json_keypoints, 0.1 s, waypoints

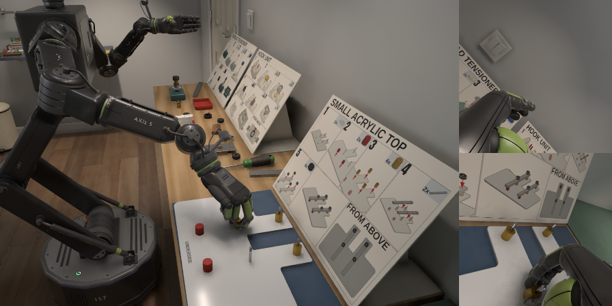R 454 -699 26, 5 -5 -100, 64 -77 7, 10, tips 15 35 124, 24 59 125, 6 60 125, -10 43 56, -22 42 51. L 472 184 367, 44 -90 7, -90 -44 -5, 96, tips 15 12 123, 21 -106 124, 4 -106 125, -13 -107 122, -28 -104 102. Base. Camera 284 -1309 544, 21 86 -47, 97 -24 0
{"right": {"points": [447.5, -692.9, 145.8, 444.3, -687.4, 25.0, 463.3, -710.4, 27.2], "thumb": [14.8, 34.6, 123.9], "index": [24.1, 58.7, 125.1], "middle": [5.8, 60.4, 124.7], "ring": [-10.2, 42.9, 55.9], "little": [-21.9, 42.1, 50.7]}, "left": {"points": [419.6, 291.7, 359.2, 420.2, 158.6, 364.7, 524.1, 209.8, 369.9], "thumb": [15.0, 12.0, 123.1], "index": [21.1, -105.6, 124.2], "middle": [4.0, -106.2, 125.3], "ring": [-12.6, -106.9, 121.5], "little": [-28.1, -104.4, 102.2]}, "base": [0.0, 0.0, 0.000]}

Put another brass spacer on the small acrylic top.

{"right": {"points": [447.2, -692.3, 144.5, 439.9, -681.8, 23.3, 467.6, -714.9, 26.5], "thumb": [14.7, 26.7, 123.9], "index": [24.0, 67.6, 125.2], "middle": [5.8, 68.3, 124.8], "ring": [-10.2, 40.8, 59.9], "little": [-21.9, 40.1, 54.7]}, "left": {"points": [419.9, 292.2, 359.0, 420.5, 159.1, 364.5, 524.4, 210.3, 369.8]}, "base": [0.2, 0.8, 0.000]}
